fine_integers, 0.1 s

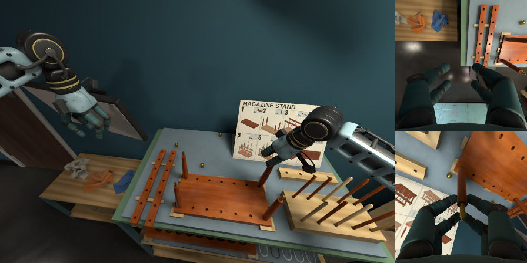R 503 -206 994, 26 17 -95, -49 87 2, 12, tips 19 -12 130, 19 16 131, -19 6 128, -19 -6 128. L 432 370 1126, 0 0 -100, 0 -100 0, 39, tips 19 27 131, 19 -27 131, -19 -27 131, -19 27 131. Base. Head 7 41. Camera 137 11 1418, 75 10 -66, 13 -99 0
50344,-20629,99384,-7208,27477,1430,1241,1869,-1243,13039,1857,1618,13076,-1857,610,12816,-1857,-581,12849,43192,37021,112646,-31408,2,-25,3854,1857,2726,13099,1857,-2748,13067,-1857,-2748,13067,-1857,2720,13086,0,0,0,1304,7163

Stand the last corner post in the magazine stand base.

50357,-20605,98731,-7210,27475,1423,0,1870,-369,12675,1857,28,12476,-1857,-105,12464,-1857,179,12513,43192,37022,112646,-31404,2,-27,3941,1857,2799,13052,1857,-2785,13073,-1857,-2785,13073,-1857,2752,13069,-21,3,0,1304,7163
